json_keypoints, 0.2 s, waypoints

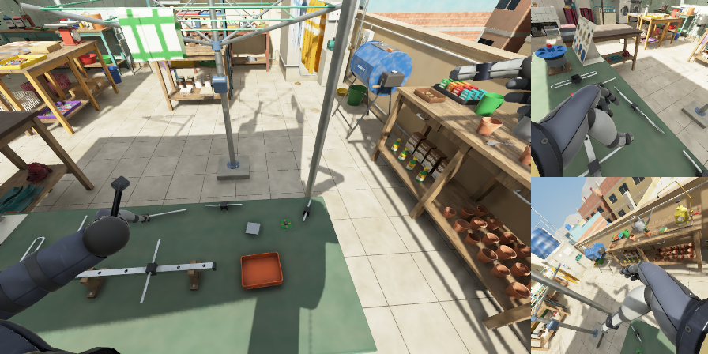R 460 -210 634, 81 49 -33, 48 -87 -11, 96, tips 15 -12 123, 21 106 124, 4 106 125, -13 107 122, -28 104 102. L 409 461 224, 62 3 -78, 4 -100 0, 42, tips 15 -8 124, 15 -86 125, 6 -44 74, -10 -40 66, -21 -39 60. Base. Camera 131 16 721, 71 14 -69, 20 -98 0
{"right": {"points": [362.6, -268.4, 672.9, 432.3, -159.6, 640.2, 487.7, -260.7, 627.5], "thumb": [14.9, -12.0, 123.1], "index": [21.1, 105.6, 124.2], "middle": [3.9, 106.3, 125.3], "ring": [-12.5, 106.7, 121.6], "little": [-28.2, 104.4, 102.2]}, "left": {"points": [334.2, 458.0, 318.1, 409.9, 430.2, 224.0, 407.6, 492.1, 224.3], "thumb": [15.3, -8.0, 124.2], "index": [15.3, -86.1, 125.1], "middle": [6.0, -43.8, 74.4], "ring": [-9.7, -40.4, 65.6], "little": [-21.4, -38.7, 59.5]}, "base": [0.0, 0.0, 0.000]}

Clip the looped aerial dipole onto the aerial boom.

{"right": {"points": [362.3, -268.2, 673.0, 432.0, -159.5, 640.3, 487.4, -260.6, 627.6]}, "left": {"points": [323.9, 497.1, 343.8, 401.4, 470.7, 250.3, 396.9, 534.8, 250.6], "thumb": [15.4, -6.1, 124.1], "index": [15.3, -87.3, 125.0], "middle": [6.0, -43.8, 74.5], "ring": [-9.7, -40.4, 65.7], "little": [-21.2, -38.5, 58.7]}, "base": [0.1, 0.0, 0.000]}
